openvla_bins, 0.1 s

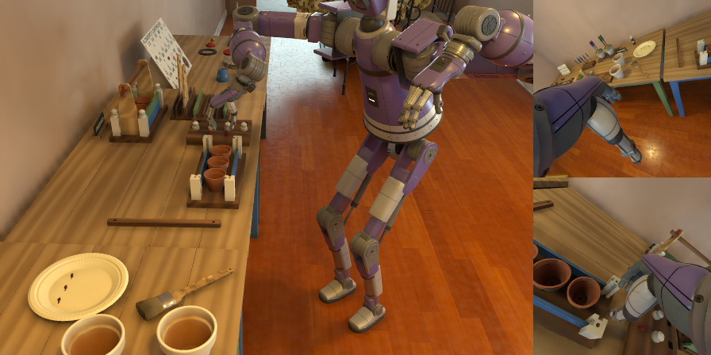R -147 -172 1667, 0 86 51, -100 -2 3, 43, tips 15 18 125, 21 75 126, 4 76 126, -12 78 122. L 351 -141 1131, -1 85 53, 83 -29 47, 96, tips 15 12 123, 21 -106 124, 4 -106 125, -13 -107 122. Base. Camera 1663, 1 -85 -53

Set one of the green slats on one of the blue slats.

127 117 144 128 128 128 65 128 131 128 128 128 128 128 128 128 128 125 128 128 128 128 128 128 128 255 128 128 128 128 128 128 128 128 128 128 128 128 128 128 128
